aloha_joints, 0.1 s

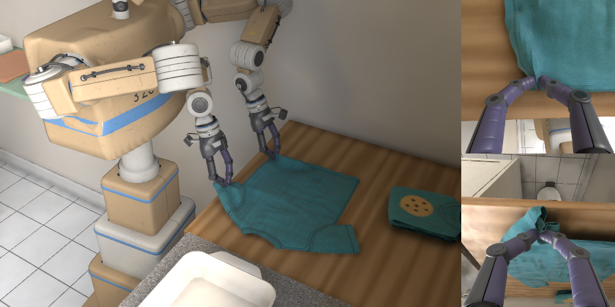R joints 109 -9 -112 115 -72 -8 128, 327 -55 947, 31 -4 -95, 11 99 0, 0, tips 0 -6 147, 0 10 148. L joints 108 10 -121 118 -61 -20 -83, 398 131 937, 38 -4 -92, -11 -99 0, 1, tips 0 7 146, 0 -10 146. Torso joints 542. Base. Camera 738 -915 1720, -34 74 -58, 91 42 0
[1.890, 0.180, -2.112, 2.055, -1.060, -0.342, -1.441, 0.01, 0.000, 0.007, 0.146, 0.000, -0.010, 0.146, 1.902, -0.163, -1.948, 1.999, -1.253, -0.131, 2.243, 0.00, 0.000, -0.006, 0.147, 0.000, 0.010, 0.148, 0.542, 0.000, 0.000, 0.000]

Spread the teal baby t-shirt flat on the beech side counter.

[1.892, 0.177, -2.108, 2.057, -1.066, -0.324, -1.436, 0.00, 0.000, -0.010, 0.137, 0.000, 0.015, 0.133, 1.900, -0.160, -1.942, 1.998, -1.251, -0.116, 2.239, 0.00, 0.000, 0.013, 0.137, 0.000, -0.018, 0.132, 0.542, 0.000, 0.000, 0.000]
